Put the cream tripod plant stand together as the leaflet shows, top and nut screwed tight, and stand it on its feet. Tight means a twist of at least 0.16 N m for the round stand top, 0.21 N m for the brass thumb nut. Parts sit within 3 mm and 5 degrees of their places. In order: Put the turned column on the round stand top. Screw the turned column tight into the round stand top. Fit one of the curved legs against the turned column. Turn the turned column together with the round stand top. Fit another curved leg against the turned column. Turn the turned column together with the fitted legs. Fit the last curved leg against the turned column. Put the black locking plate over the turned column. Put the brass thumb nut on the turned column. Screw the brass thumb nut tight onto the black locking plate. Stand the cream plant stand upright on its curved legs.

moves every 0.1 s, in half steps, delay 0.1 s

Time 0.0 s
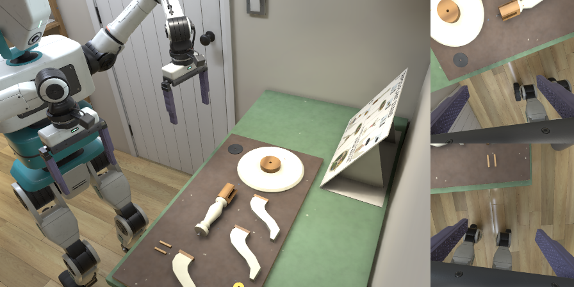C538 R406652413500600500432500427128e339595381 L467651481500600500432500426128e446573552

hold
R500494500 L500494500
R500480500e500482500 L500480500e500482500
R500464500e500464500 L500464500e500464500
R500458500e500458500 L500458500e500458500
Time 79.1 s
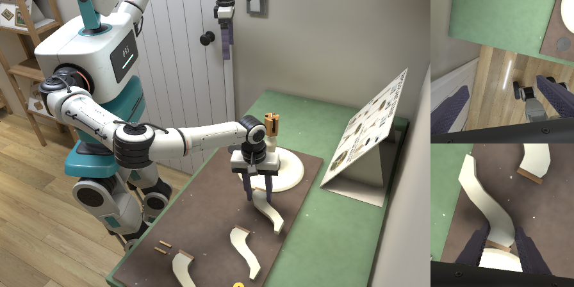C538 R518700431512599503404510525048e446616397 L500641569500600500487500401128e442563616

R512480499510484468500
R514478499510484468500
R514476501510484468500
R512474501510484466500
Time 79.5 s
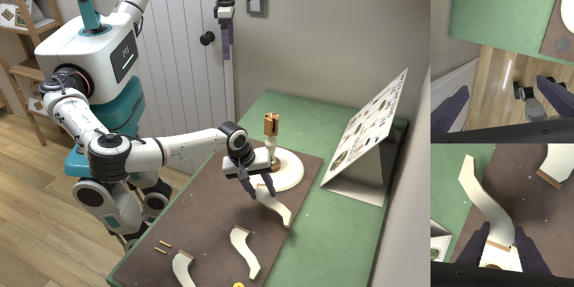C538 R521695430535593513407533515048e435615387 L500641569500600500487500401128e442563616

R510474501510486466500
R508470500510488466500
R508470502508488466500
R506468502508488466500
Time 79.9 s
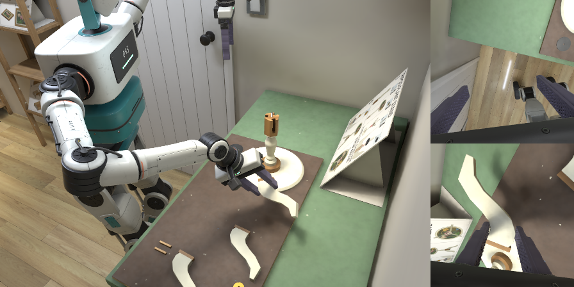C538 R523689431555580524417555508048e424617380 L500641569500600500487500401128e442563616

R506464502510488466500
R504462502510488466500
R502462504510490466500
R502458504510490464500
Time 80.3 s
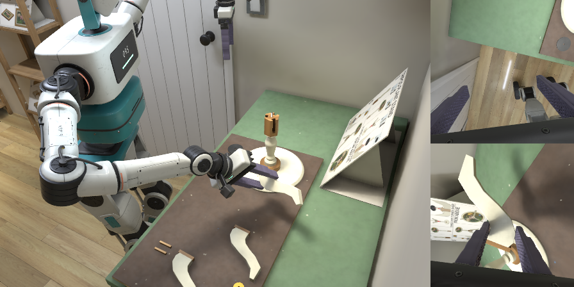C538 R524681431571561534434574506048e413618375 L500641569500600500487500401128e442563616

R500456506508492464500
R498454506508494464500
R498454508510492464500
R496456508508494468500
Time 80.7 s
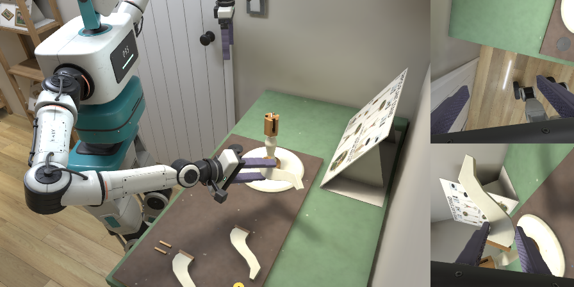C538 R524671433583537543456589508048e405621373 L500641569500600500487500401128e442563616

R496458508506496472500
R496456508506498472500
R495448512506498468500
R495440516504500464500e477554515
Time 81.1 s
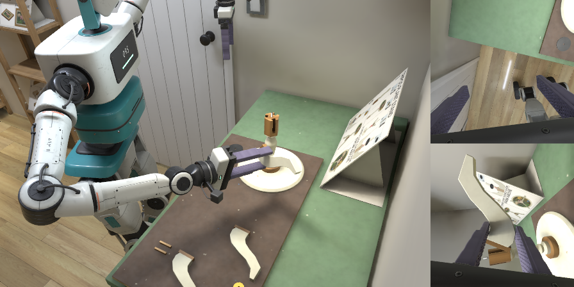C538 R523661435587516547476597511048e398631374 L500641569500600500487500401128e442563616

R499434522500504464500
R502436530496506466500
R506440536490510469500
R516446543483514475500
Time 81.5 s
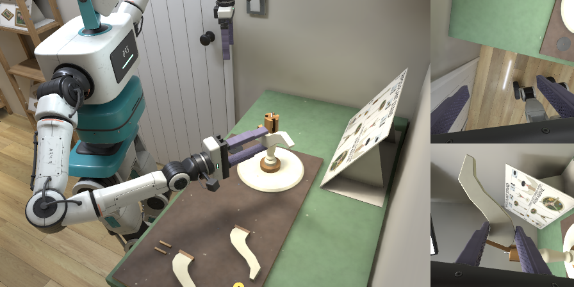C538 R522649440589495545500599511048e394646380 L500641569500600500487500401128e442563616

R526462545477518485500
R535478548472520492500
R543494548472520500500
R543502548474518505500e560552619
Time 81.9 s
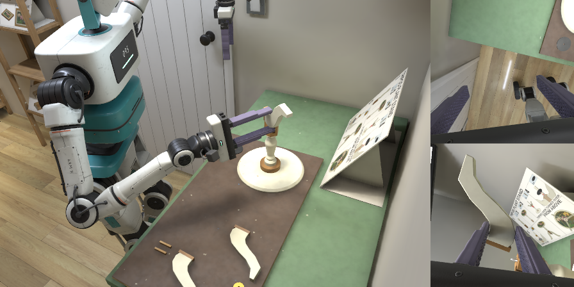C538 R529640451594492534513599489048e399674405 L500641569500600500487500401128e442563616

R531512548480514507500e544540619
R520516543486510505500e524528603
R506514532492506504500e508518571
R499510520e498510538
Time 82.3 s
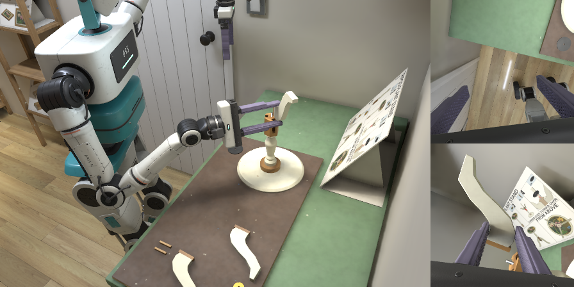C538 R535643461597500525507596474048e408684430 L500641569500600500487500401128e442563616

hold
R500500502
hold
hold
R498504500500498498500e494502502
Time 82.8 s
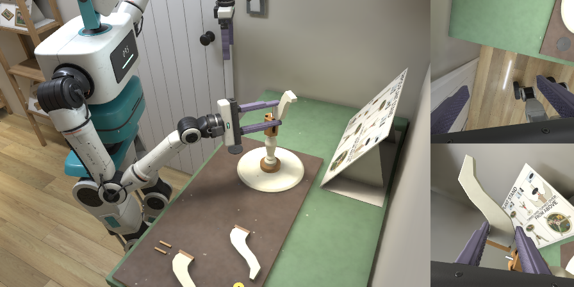C538 R535644463597501525506596474048e408685435 L500641569500600500487500401128e442563616

R498512498e488504505
R498518498e486504507
R498518500502500500500e488504507
R498516500e490504503
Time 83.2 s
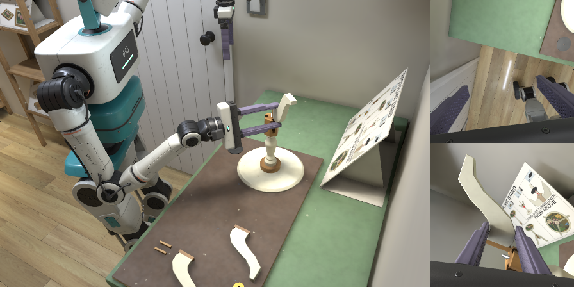C538 R535646462597500525507596474048e406685436 L500641569500600500487500401128e442563616

R500508500e494502500
R500502500e498500500
Re498500500
hold
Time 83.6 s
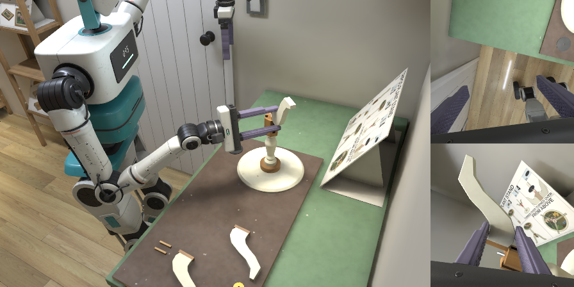C538 R534648462597500525507597475048e405686436 L500641569500600500487500401128e442563616

R500500500
R500502500
R500508500e496504506
R500516500e491504512
R500528500e485506513
R500540500e480504507
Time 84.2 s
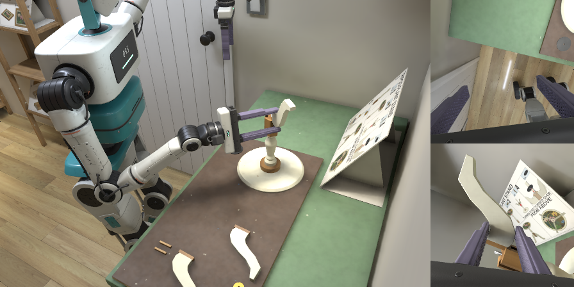C538 R534650462597500526507596475048e404686437 L500641569500600500487500401128e442563616

R500540500e482504499
R500534500e486504501
R500522500e491502510
R500510500e495502512
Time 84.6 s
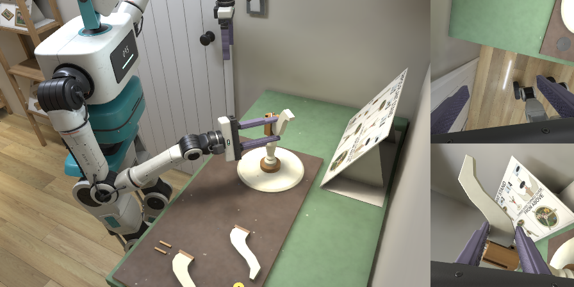C538 R534659462597500526507596475048e400687438 L500641569500600500487500401128e442563616

Re498502506
hold
hold
R500502500500500500516
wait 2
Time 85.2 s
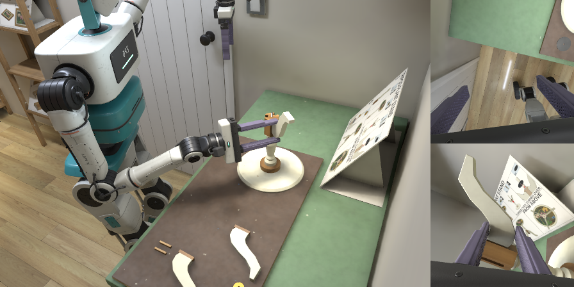C538 R534660462597499525507597475048e399687440 L500641569500600500487500401128e442563616

hold
hold
hold
R496500498
R486500495
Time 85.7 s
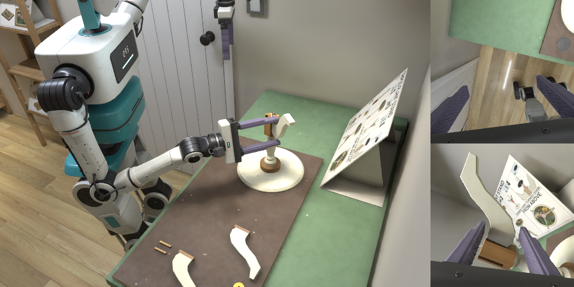C538 R534660462597499526507597475064e399687440 L500641569500600500487500401128e442563616

R472500492500498500500
R458498490500498502500
R460498492497496510500e474500495
R476496495495492518500
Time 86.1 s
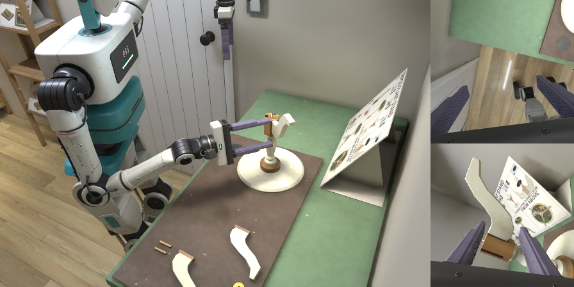C538 R527660460596502527505597475064e394688437 L500641569500600500487500401128e442563616

R490496499495490524500
R500496502492488528500
R504494502490488532497
R506494502490488532500
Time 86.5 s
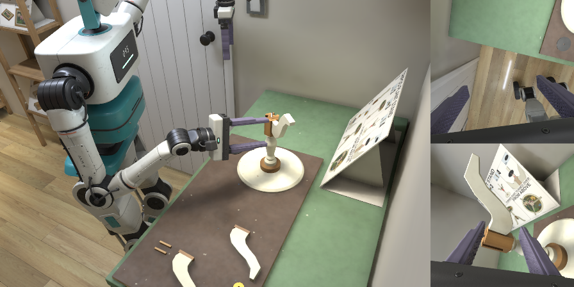C538 R525659460592521534489595469064e399686433 L500641569500600500487500401128e442563616

R506494504490486532500
R506492506490486534500e586462469
R506492506488486533500e587456477
R504492506486486531500
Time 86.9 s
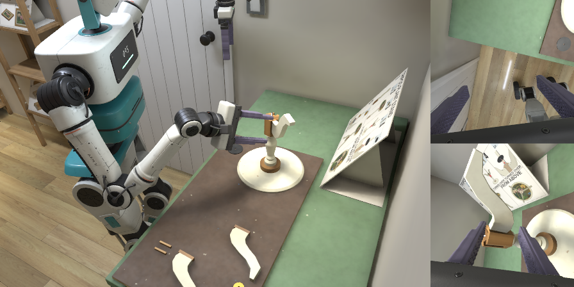C538 R527657461580545540470587460061e417679425 L500641569500600500487500401128e442563616

R504490504486488531500
R506490506486488531500
R506488508486488531500
R505486510486488529500e569426488
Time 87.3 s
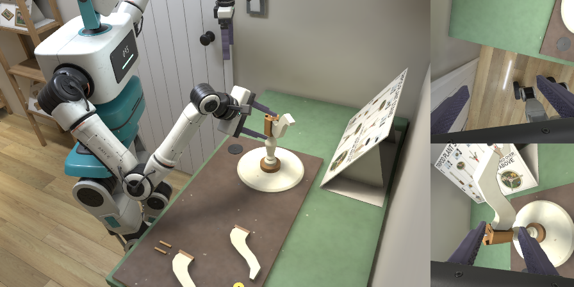C538 R528655463562567540455573448061e435667421 L500641569500600500487500401128e442563616

R507486510484490529500e561420485
R508488506484492529500e557414491
R506486508482492529500e552414501
R505486512482492529500e549412511
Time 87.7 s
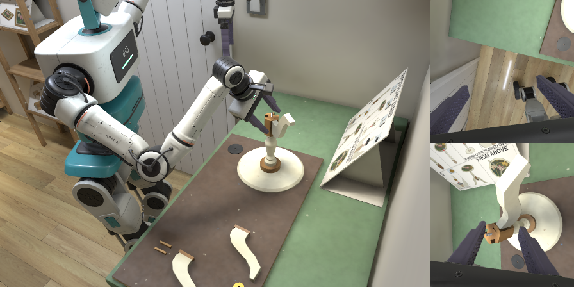C538 R529652465542584535445554437061e449649419 L500641569500600500487500401128e442563616

R507486514483494527500e547412523
R507486514481496527500e542412534
R505488516479498527500e538410544
R505490518477502525500e531414556
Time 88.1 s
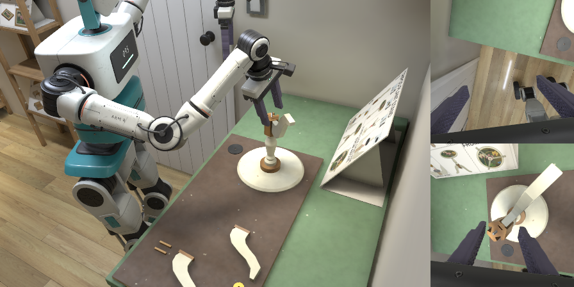C538 R531649468520595523438530428061e460629424 L500641569500600500487500401128e442563616

R503494518477506523500e523420561
R499498520479508521500e516430567 Le500500500
R499500516481510515500e509446563
R499500512487508509500
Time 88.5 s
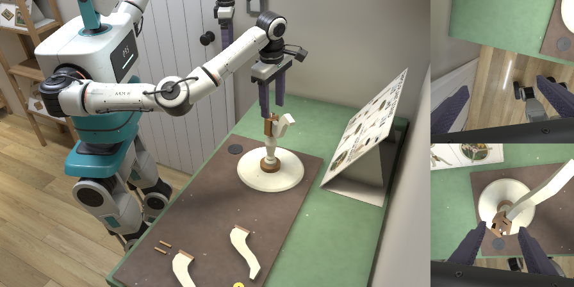C538 R531648472505600507432508427061e465611438 L500641569500600500487500401128e442563616

R500500506494504504500
hold
R500502500
hold
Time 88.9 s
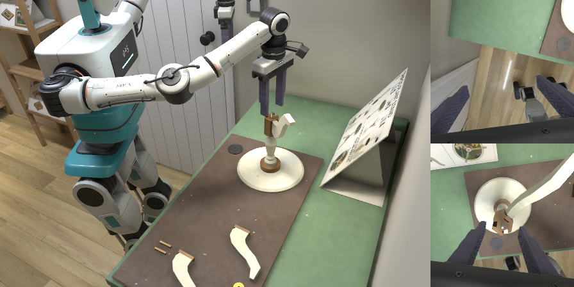C538 R531648473500600501429501429061e465606445 L500641569500600500487500401128e442563616

R500500500
R500504500
R500510500
R500522500498502500500
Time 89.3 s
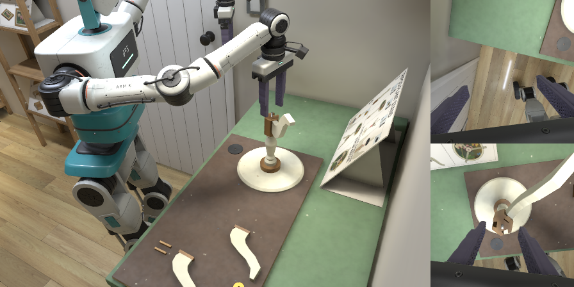C538 R531649473501600501429501429061e465607445 L500641569500600500487500401128e442563616

R500538500
R500544500
R500540500500500502500
R500530500
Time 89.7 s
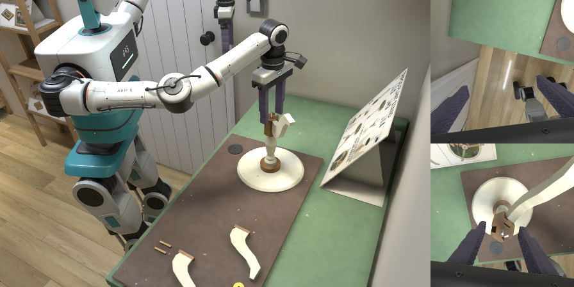C538 R531657473500600500429500430061e465611443 L500641569500600500487500401128e442563616

R500518502
R500508500
hold
R500500500
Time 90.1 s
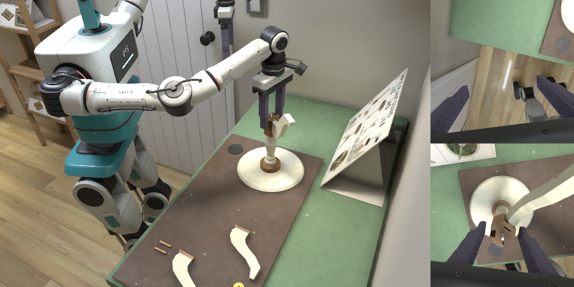C538 R531661473500600500429499430061e465614443 L500641569500600500487500401128e442563616

R500500500500500500460
R500500500500500500460
R500500500500500500460
hold
R500500500500500500460
R500500500500500500490
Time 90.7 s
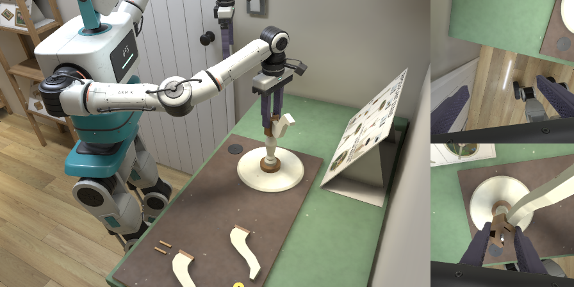C538 R531661473500600500429500430041e465614443 L500641569500600500487500401128e442563616

R500500500500522500490
R500500500500560500490
R500500500500584500500
R500500500500592500500
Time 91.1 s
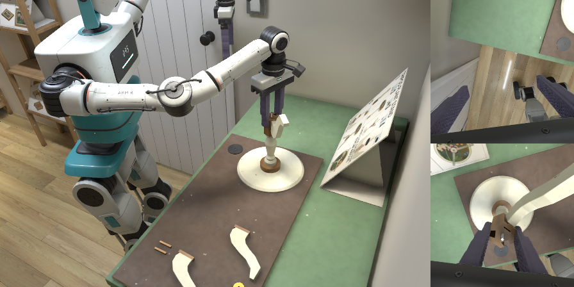C538 R531661473500600500420500440042e465614443 L500641569500600500487500401128e442563616

R500500500500592500500e498512506
R500500500500594500500
R500500500500592500500
R500498500500592500500
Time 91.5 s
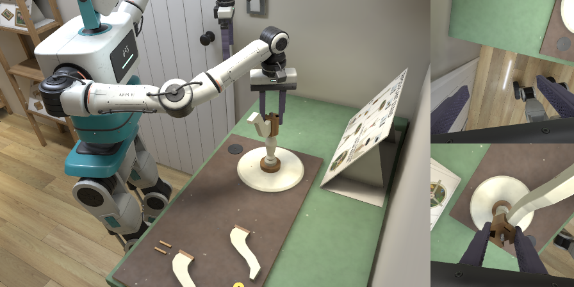C538 R531661473500600500401500513042e465616444 L500641569500600500487500401128e442563616

R500498500500592500500
R500498500500594500500
R500498502502572498500
R498500502500532500500
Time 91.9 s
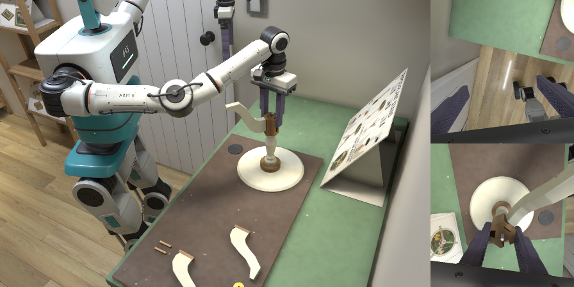C538 R531661473500600500434500575042e465617445 L501641569500600500487500401128e442563616

hold
hold
hold
hold
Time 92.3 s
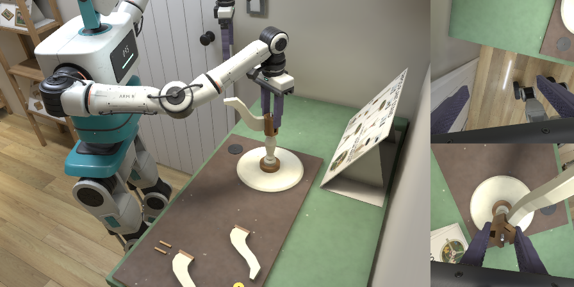C538 R531661473500600500445500583041e465617445 L500641569500600500487500401128e442563616

hold
R500496500
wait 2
R500496500500502500518
hold
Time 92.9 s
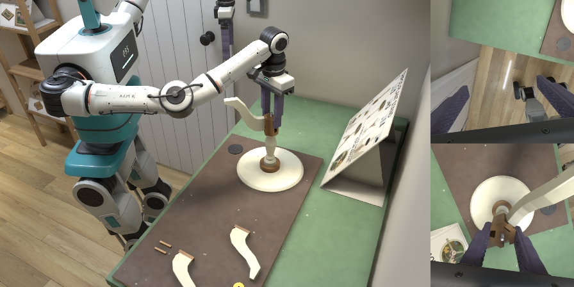C538 R531661473500600500445500583041e465617445 L501641569500600500487500401128e442563616

R500496500500500500500
hold
hold
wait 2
R498492500
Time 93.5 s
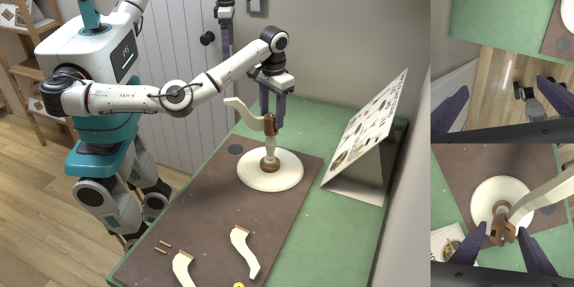C538 R531660473500600500445500584059e465617445 L501641569500600500487500401128e442563616

R498480500
R500462498
R500450496
R497454482500496500500
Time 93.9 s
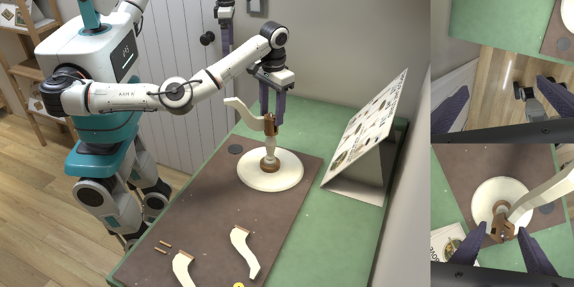C538 R531656473500600500445500584059e466614445 L500641569500600500487500401128e442563616

R492468464500492500512e496482466
R487494441500486500500e490498429
R480518423500482500500e487512407
R474534416500482500500e477516399
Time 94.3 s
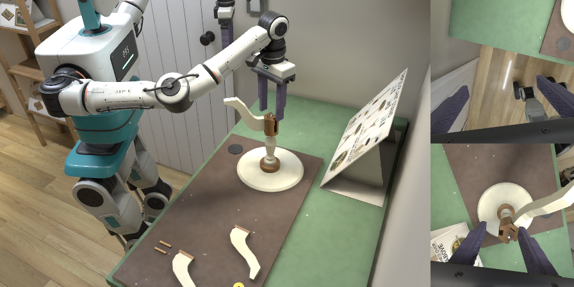C538 R529649468500600500442500581059e465610437 L500641570500600500487500401128e442563616

R472542418500480502500e471508404
R470546424502480502500e465504410
R468550428502482500500e461500414
R466554428500482500500
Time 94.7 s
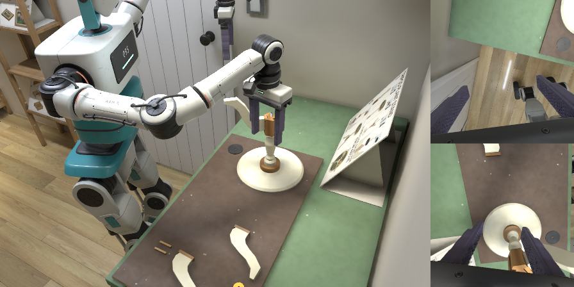C538 R524657449501600500430501571071e458612416 L500641569500600500487500401128e442563616

R466554428500482502500
R466558432500482502500
R466558434500482500500
R464558432500480500500
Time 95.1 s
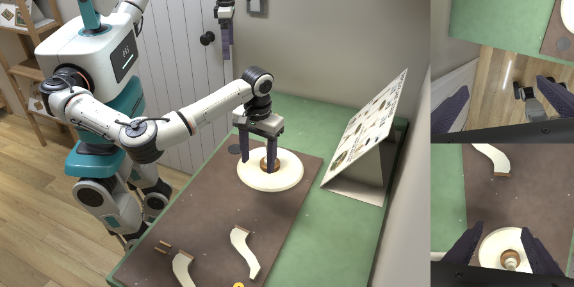C538 R515670432500600500419500559071e448617400 L500641569500600500487500401128e442563616

R464558432500480502500
R464558432500480502500
R464556432500480500500
R466550434500480500500
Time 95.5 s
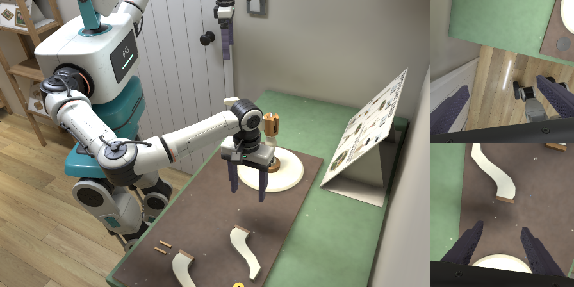C538 R507684416500600500411500546071e437622390 L500641569500600500487500401128e442563616

R469542438500480500500
R476530455500484500500
R486518471500490502500
R495508486
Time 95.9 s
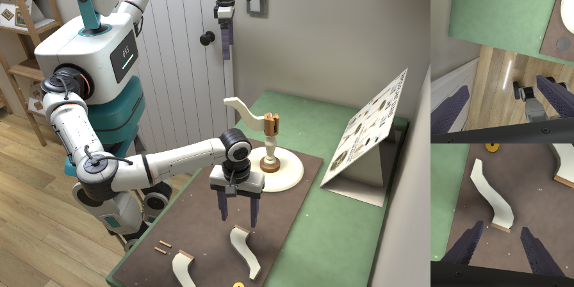C538 R500693403500600500405500532071e428625383 L500641569500600500487500401128e442563616

hold
hold
hold
hold
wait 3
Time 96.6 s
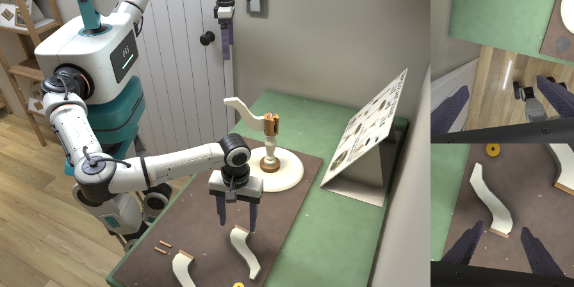C538 R500694402499600500405499530071e427625383 L500641569500600500487500401128e442563616

R500512500
R500524500
R498540500500500498500
R500552500
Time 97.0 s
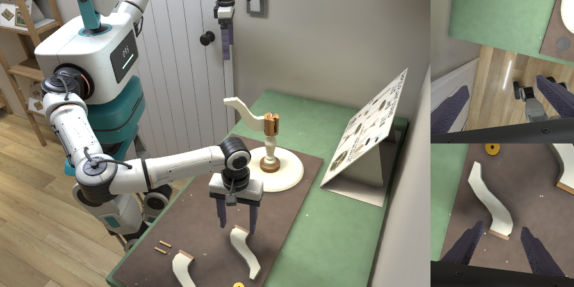C538 R500698402500600500405500530071e428626383 L500641569500600500487500401128e442563616

R500552500
R500542500500500500460
R500528500500500500460
R500516500500500500460
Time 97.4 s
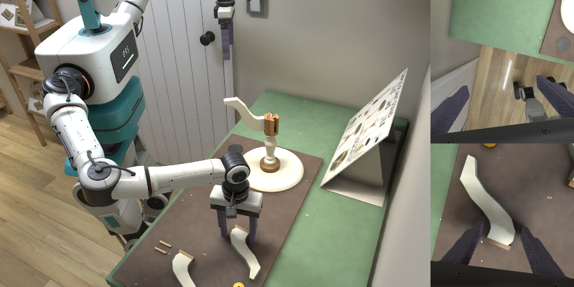C538 R500708402500600500405500531071e427630384 L501641569500600500487500401128e442563616

hold
R500502500500500500460
R500500500500500500490
R500500500500500500490
R500500500500500500490
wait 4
R500490500
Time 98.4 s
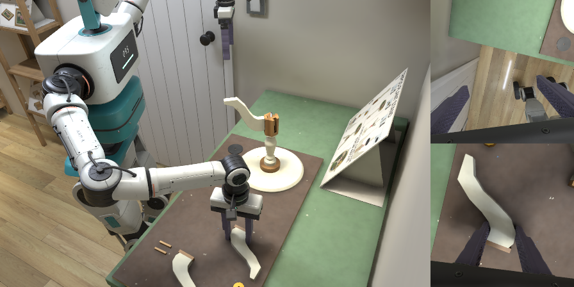C538 R500710402500600500405500531048e428630385 L500641569500600500487500401128e442563616

R502478500500500498500
R506464504500498494500
R512456509501494490500
R521458513501488484500
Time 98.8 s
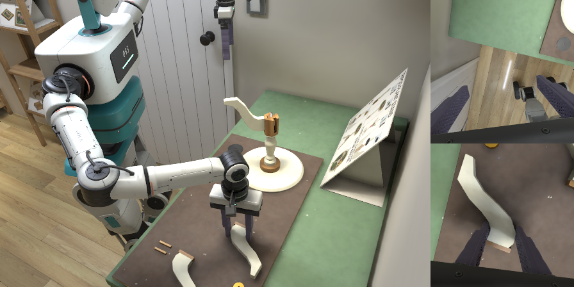C538 R500705402502600500405502530048e427629384 L500641569500600500487500401128e442563616

R531464520503484476500
R535468522504482472500
R535470524502480470500
R535468526502482470500
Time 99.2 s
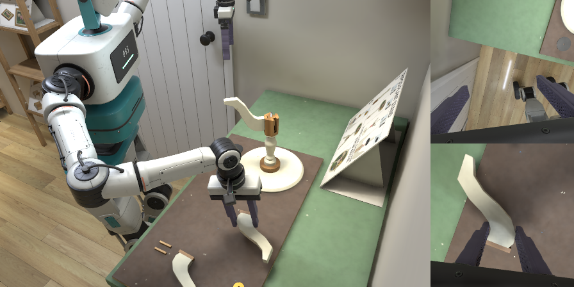C538 R506697406519598503403518519048e423627381 L500641569500600500487500401128e442563616

R535468526504482470500
R535466528504482470500
R533464528502482470500
R532464530502482470500
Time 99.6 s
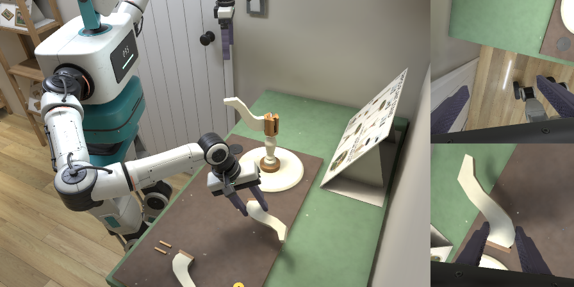C538 R513690411537592508407537507048e417626378 L500641569500600500487500401128e442563616

R532464530504482470500
R532462532504482468500
R530460534502484468500
R530458536502484468500
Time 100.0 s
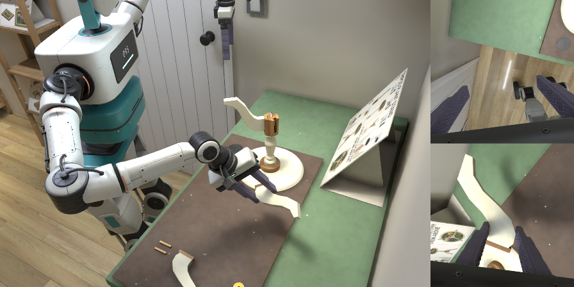C538 R521681419559579517420560495048e413626377 L500641569500600500487500401128e442563616

R530458536502484468500
R528458536502484468500
R526458539502484468500e494498498
R524456541502484468500e498500500
